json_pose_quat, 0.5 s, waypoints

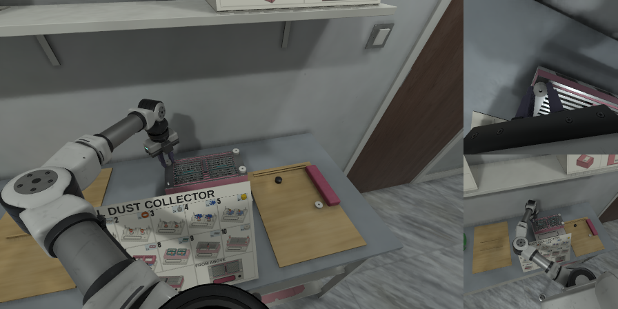R 836 106 107, -1 0 -100, 57 -82 0, 24. Base. Camera 250 -17 674, 70 -15 -69, -21 -98 0
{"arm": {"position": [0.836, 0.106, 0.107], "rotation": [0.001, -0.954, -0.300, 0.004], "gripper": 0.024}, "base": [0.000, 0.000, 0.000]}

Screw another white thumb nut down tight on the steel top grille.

{"arm": {"position": [0.838, 0.106, 0.107], "rotation": [-0.001, -0.967, -0.254, 0.001], "gripper": 0.015}}
